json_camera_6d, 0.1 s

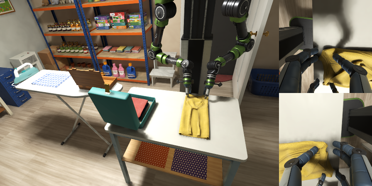R 394 7 1327, 23 81 54, 33 -59 74, 37, tips 0 -28 146, 12 26 146, -12 26 147. L 520 18 1289, 0 79 62, -33 58 -74, 37, tips 0 27 145, 12 -27 147, -12 -27 147. Base. Camera 846, -12 -80 -58
{"right": {"position": [0.394, 0.007, 1.327], "rotation": [-0.913, -0.009, 0.407, 0.334, -0.587, 0.737], "gripper": 0.037, "thumb": [0.000, -0.028, 0.146], "index": [0.012, 0.026, 0.146], "middle": [-0.012, 0.026, 0.147]}, "left": {"position": [0.520, 0.018, 1.289], "rotation": [0.943, 0.205, -0.261, -0.332, 0.582, -0.742], "gripper": 0.037, "thumb": [0.000, 0.027, 0.145], "index": [0.012, -0.027, 0.147], "middle": [-0.012, -0.027, 0.147]}, "base": [0.000, 0.000, 0.000]}

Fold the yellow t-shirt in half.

{"right": {"position": [0.395, 0.008, 1.327], "rotation": [-0.913, -0.009, 0.407, 0.334, -0.587, 0.737], "gripper": 0.037, "thumb": [0.000, -0.028, 0.145], "index": [0.012, 0.027, 0.146], "middle": [-0.012, 0.027, 0.147]}, "left": {"position": [0.521, 0.019, 1.291], "rotation": [0.943, 0.205, -0.261, -0.332, 0.585, -0.740], "gripper": 0.037, "thumb": [0.000, 0.028, 0.146], "index": [0.012, -0.026, 0.147], "middle": [-0.012, -0.026, 0.147]}, "base": [0.000, 0.000, 0.000]}
